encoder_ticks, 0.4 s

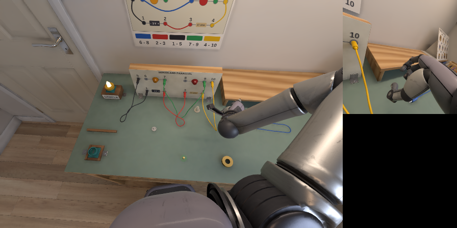R joints 128 48 3 133 14 79 4, 434 -312 128, 56 -4 -83, 37 -88 29, 20, tips 13 17 90, 14 62 91, 5 36 62, -8 33 55. Torso joints 826. Base. Head -8 60. Camera 117 -11 682, 50 -7 -87, -14 -99 0
3507,2592,2077,3565,2213,2950,2096,20,13,17,90,14,62,91,5,36,62,-8,33,55,826,0,0,2048,1954,2730

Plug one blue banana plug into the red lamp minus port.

3699,2671,1700,3471,1755,2624,2224,20,13,16,90,14,62,91,5,36,62,-8,33,55,826,0,0,2048,1952,2729
